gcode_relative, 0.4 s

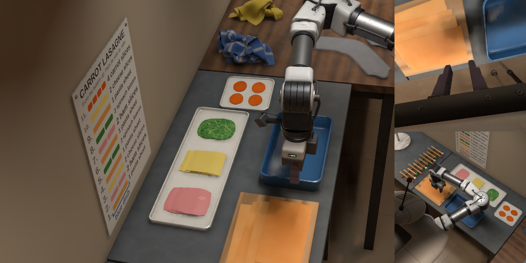R 570 228 942, 0 -1 -100, 0 -100 1, 32. Base. Camera 404 1284 1980, 27 -72 -64, -96 -28 -9

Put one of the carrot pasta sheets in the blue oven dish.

G91 G1 X7.5 Y10.6 Z-61.2
